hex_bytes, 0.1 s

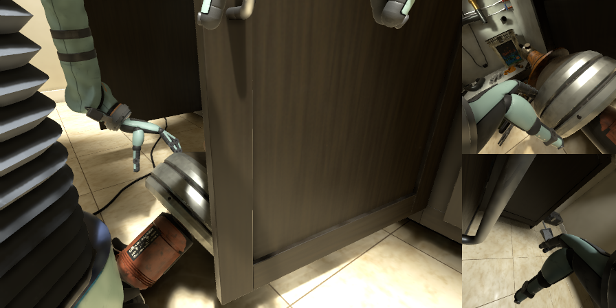R 37 -5 182, 0 100 0, 98 0 -20, 81, tips 13 -10 103, 18 89 104, 3 90 105. L -176 285 585, 24 92 -32, -89 8 -45, 81, tips 13 10 103, 17 -89 104, 4 -90 105. Camera 494, -1 42 91, 100 3 0

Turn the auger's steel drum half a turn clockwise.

8008008008008008000008008008008008008008008008007FB864832800800800000800800800800800800800800800
